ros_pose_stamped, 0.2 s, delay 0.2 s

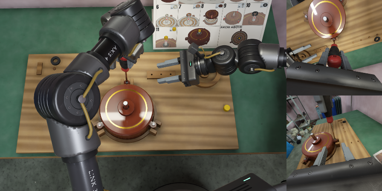R 564 -13 139, 23 89 -39, 97 -26 0, 46. L 597 99 225, 1 0 -100, 75 66 0, 33. Base. Camera 143 167 1088, 35 -10 -93, -27 -96 0
right_pose: {position: {x: 0.5642, y: -0.0131, z: 0.1391}, orientation: {x: -0.661, y: -0.509, z: -0.437, w: 0.337}}
right_gripper: {position: 0.0462}
left_pose: {position: {x: 0.5968, y: 0.0991, z: 0.2248}, orientation: {x: 0.410, y: 0.912, z: 0.001, w: 0.002}}
left_gripper: {position: 0.0329}
base: {forward: 0.0000, left: 0.0000, turn_left: 0.000}

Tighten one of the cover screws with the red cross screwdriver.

right_pose: {position: {x: 0.5639, y: -0.0133, z: 0.1392}, orientation: {x: -0.662, y: -0.508, z: -0.437, w: 0.336}}
left_pose: {position: {x: 0.5952, y: 0.0984, z: 0.2236}, orientation: {x: 0.770, y: 0.638, z: 0.000, w: 0.003}}
left_gripper: {position: 0.0003}
base: {forward: 0.0002, left: 0.0000, turn_left: -0.001}
